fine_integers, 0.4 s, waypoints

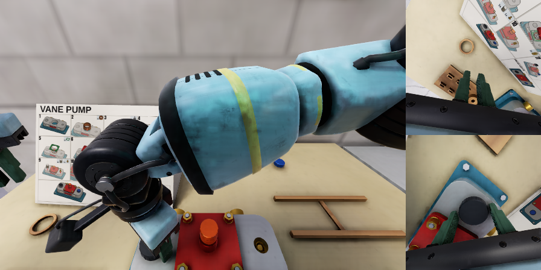R 372 93 90, 1 0 -100, 63 78 0, 59. L 441 386 186, 1 0 -100, 50 -87 0, 14. Base. Camera 236 0 407, 86 0 -51, 0 -100 0
37240,9255,8986,10411,29550,-7,5859,44103,38576,18582,30351,8094,111,1384,0,0,0

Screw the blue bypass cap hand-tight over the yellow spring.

37263,9314,9914,10545,29513,-14,5859,44112,38598,18561,30349,8095,106,1384,5,9,3
